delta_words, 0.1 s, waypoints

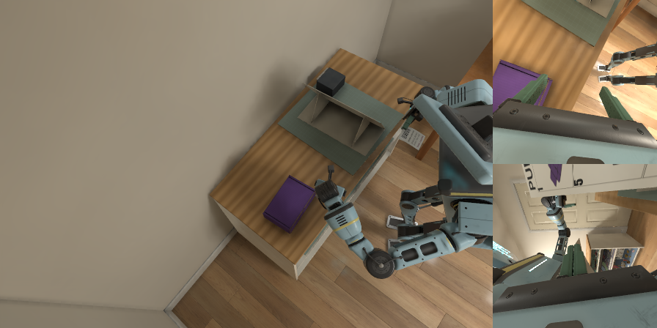R 524 1388 807, -59 -3 -81, -16 98 8, 0. L 160 1373 525, 20 89 41, 90 0 -43, 100. Base. Camera 1562, -14 89 43, 99 16 0

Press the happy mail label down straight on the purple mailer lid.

R right 0 tipaway 0 open 1 L left 1 down 1 away 1 tipaway 0 B510535473
